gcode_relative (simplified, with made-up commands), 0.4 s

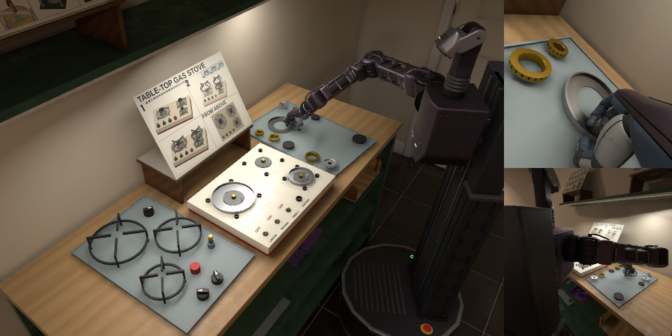R 526 -352 809, 0 0 -100, 87 -50 0, 6, tips 14 26 91, 15 53 91, 5 36 62, -8 33 56, -18 33 50. Base. Camera 503 1212 1873, 10 -77 -64, -99 -13 0

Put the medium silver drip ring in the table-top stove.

G91 G1 X0.0 Y0.0 Z0.0 A0.0 B0.0 C0.0 S0.0
M100 (thumb) 0.0 4.5 0.0
M100 (index) 0.1 -5.1 0.7
